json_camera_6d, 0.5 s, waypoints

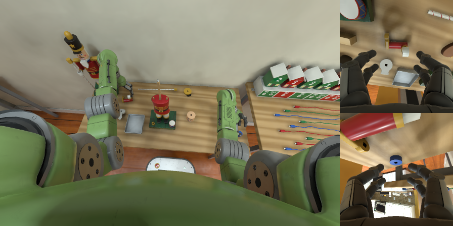R 426 97 773, 53 71 45, 64 -69 34, 52, tips 18 -34 146, 18 34 146, -18 34 146, -18 -35 146. L -305 -123 837, 3 57 82, 99 -14 7, 88, tips 18 52 147, 18 -52 147, -18 -51 147, -18 51 147. Base. Camera 798, 0 -43 -90
{"right": {"position": [0.426, 0.097, 0.773], "rotation": [-0.556, -0.106, 0.824, 0.637, -0.692, 0.340], "gripper": 0.052, "thumb": [0.018, -0.034, 0.146], "index": [0.018, 0.034, 0.146], "middle": [-0.018, 0.034, 0.146], "ring": [-0.018, -0.035, 0.146]}, "left": {"position": [-0.305, -0.123, 0.837], "rotation": [-0.156, -0.806, 0.571, 0.987, -0.142, 0.068], "gripper": 0.088, "thumb": [0.018, 0.052, 0.147], "index": [0.018, -0.052, 0.147], "middle": [-0.018, -0.051, 0.147], "ring": [-0.018, 0.051, 0.147]}, "base": [0.000, 0.000, 0.000]}

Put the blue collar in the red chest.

{"right": {"position": [0.442, 0.120, 0.787], "rotation": [-0.540, -0.103, 0.835, 0.641, -0.694, 0.329], "gripper": 0.053, "thumb": [0.018, -0.034, 0.146], "index": [0.018, 0.034, 0.146], "middle": [-0.018, 0.033, 0.147], "ring": [-0.018, -0.034, 0.146]}, "left": {"position": [-0.305, -0.123, 0.836], "rotation": [-0.156, -0.806, 0.571, 0.987, -0.142, 0.069], "gripper": 0.089, "thumb": [0.018, 0.052, 0.147], "index": [0.018, -0.052, 0.147], "middle": [-0.018, -0.051, 0.146], "ring": [-0.018, 0.052, 0.146]}, "base": [0.000, 0.000, 0.000]}
